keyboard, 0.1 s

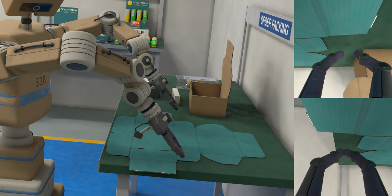R 146 518 1311, 64 77 -2, 3 0 100, 0, tips 0 -5 147, 0 8 147. L 162 518 1833, 64 77 -2, 3 0 100, 20, tips 0 32 146, 0 -5 147. Base. Camera 1347, 2 26 97, 100 -8 0

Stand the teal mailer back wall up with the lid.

R> d1 f8 L> d1 f8 s1 x4 thumb 0 -2 0
